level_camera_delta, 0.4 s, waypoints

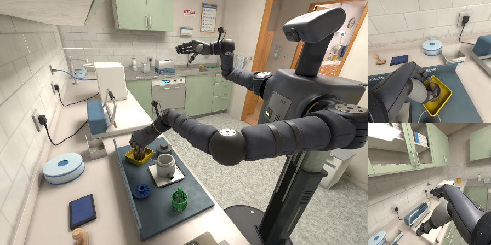R 3 86 926, -79 51 -33, -57 -42 71, 96, tips 15 -12 123, 21 106 124, 4 106 125, -13 107 122, -28 104 102. L -194 454 645, -31 85 41, 80 0 61, 16, tips 15 -25 125, 16 -68 126, 7 -44 67, -10 -41 59, -22 -41 53. Camera 550, 2 46 89, 100 -4 0

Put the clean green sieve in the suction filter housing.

R500500500500500500500 L501489500500500500501t500500500i500499500m500500506r500501506l501503505
